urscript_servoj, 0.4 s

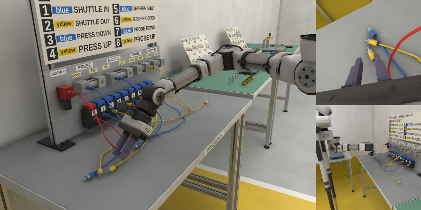R joints 33 91 -104 104 -88 32 -5, 750 297 55, 19 67 -72, 96 -29 -1, 26. Torso joints 682. Base. Camera 231 880 488, 50 -80 -33, -85 -53 -3
servoj([0.5842, 1.5959, -1.8136, 1.8212, -1.5409, 0.5629, -0.0817])
rq_move(196)
set_torso([0.682])
set_base([0.000, 0.000, 0.0000])

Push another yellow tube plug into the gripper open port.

servoj([0.5825, 1.5667, -1.8027, 1.7767, -1.5005, 0.5669, -0.1628])
set_base([0.000, 0.000, 0.0001])
